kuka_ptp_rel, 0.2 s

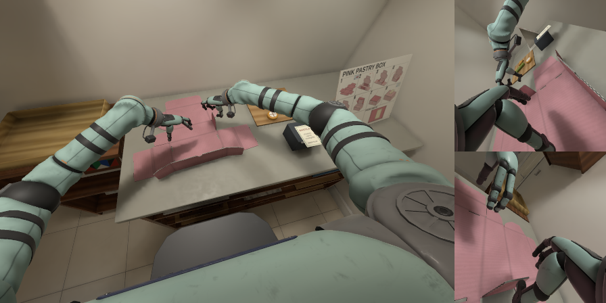R joints 65 39 -64 68 97 -37 -11, 626 -87 897, 15 16 -98, 62 75 22, 33, tips 14 8 92, 13 71 93, 5 37 62. L joints 53 37 -46 90 89 -69 -1, 526 60 915, 6 -3 -100, -39 92 -6, 81, tips 13 8 104, 18 -87 105, 4 -88 105. Torso joints 284. Base. Head -14 53. Camera 108 -20 1397, 51 -15 -85, -25 -97 2

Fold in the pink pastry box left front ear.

R: PTP_REL {A1 0.54, A2 -1.58, A3 0.17, A4 -0.07, A5 3.04, A6 -3.70, A7 -3.52}
R: GRIP(37.8)
R: SET_thumb({thumb_x -1.3, thumb_y -3.1, thumb_z 3.4})
R: SET_index({index_x -0.1, index_y 2.6, index_z 3.6})
L: PTP_REL {A1 -5.20, A2 3.47, A3 0.48, A4 10.12, A5 -10.97, A6 2.67, A7 13.07}
L: GRIP(78.5)
L: SET_thumb({thumb_x 0.0, thumb_y -1.0, thumb_z 0.2})
L: SET_index({index_x 0.0, index_y 1.7, index_z 0.1})
L: SET_middle({middle_x 0.2, middle_y 0.8, middle_z -1.0})
